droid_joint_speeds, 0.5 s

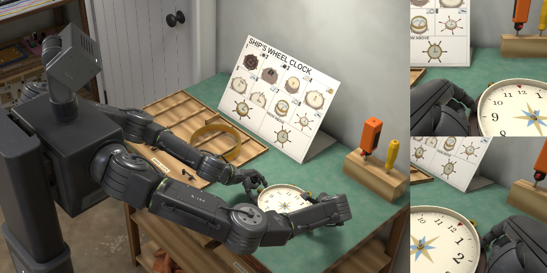R joints 59 64 -70 58 129 -58 -35, 551 -428 842, -15 45 -88, 95 31 0, 42, tips 11 3 105, 12 77 106, 5 37 61, -8 34 54, -18 33 49. L joints 59 -16 -88 69 9 -68 127, 501 -277 841, 20 -61 -77, -95 -31 0, 41, tips 10 -3 104, 12 -77 105, 6 -37 61, -9 -33 54, -18 -33 49. Torso joints 679. Base. Camera -446 -1074 2054, 52 58 -63, 74 -67 -1

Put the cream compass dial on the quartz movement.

[-0.01, 0.00, 0.00, 0.00, 0.00, 0.01, -0.02, 0.50, 0.000, 0.000, 0.000, 0.000, 0.000, 0.000, 0.000, 0.000, 0.000, 0.000, 0.000, 0.000, 0.000, 0.000, 0.000, -0.02, 0.00, 0.00, -0.01, -0.01, 0.00, 0.02, 0.50, 0.000, 0.000, 0.000, 0.000, 0.000, 0.000, 0.000, 0.000, 0.000, 0.000, 0.000, 0.000, 0.000, 0.000, 0.000, 0.000, 0.000, 0.000, 0.000]
